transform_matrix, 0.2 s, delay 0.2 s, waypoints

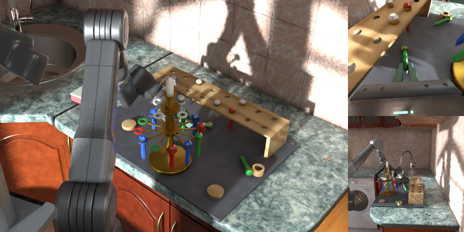R 647 -21 27, 16 -73 -66, -98 -21 1, 13. Base. Camera -538 -454 996, 74 30 -60, 38 -92 0
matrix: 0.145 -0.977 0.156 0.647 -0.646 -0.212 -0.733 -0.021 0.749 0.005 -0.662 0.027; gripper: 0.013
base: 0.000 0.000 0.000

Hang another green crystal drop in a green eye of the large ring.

matrix: 0.135 -0.980 0.148 0.647 -0.645 -0.201 -0.737 -0.019 0.752 0.004 -0.659 0.040; gripper: 0.000
